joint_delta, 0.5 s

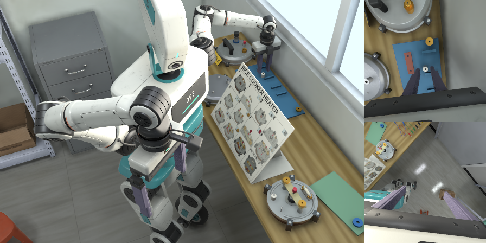R joints 1 142 22 78 -38 115 -169, 326 -390 550, 0 0 -100, 0 -100 0, 128. L joints 102 124 -113 88 -97 77 -72, 127 687 53, 0 0 -100, 61 79 0, 35. Torso joints 396. Base. Camera 674 -769 1299, -41 56 -72, 84 54 -6

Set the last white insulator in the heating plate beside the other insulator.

R500500500501500500500500 L522492449482494467498500
